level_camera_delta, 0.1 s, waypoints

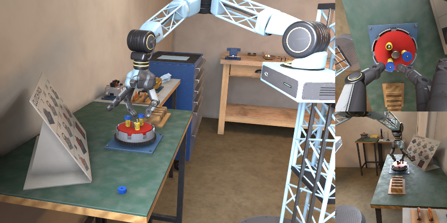R -95 384 1199, -1 100 1, -95 -1 30, 29, tips 0 -28 176, 30 122 159, 0 25 178, -30 125 157. Base. Camera 1353, 1 30 95, 100 -3 0

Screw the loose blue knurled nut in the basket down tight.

R500500498500438499499t500500500i500503497m500500500r500500501 B500500500
